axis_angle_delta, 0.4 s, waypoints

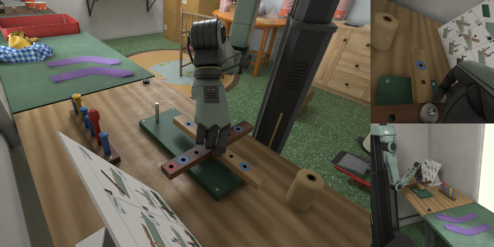R 76 440 81, 2 -10 -100, -39 92 -10, 26, tips 22 26 129, 22 88 131, 8 53 90, -13 48 79. Base. Camera 24 869 448, 23 -77 -59, -94 -32 5

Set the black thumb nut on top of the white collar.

position: 4.6 -1.0 3.6; rotation: 0.95 0.32 0.02 0.5; gripper: 2.6; thumb: 0.0 -0.1 0.0; index: 0.0 0.0 0.0; middle: 0.0 0.0 0.0; ring: 0.0 0.0 0.0
base: 0.0 0.0 0.0
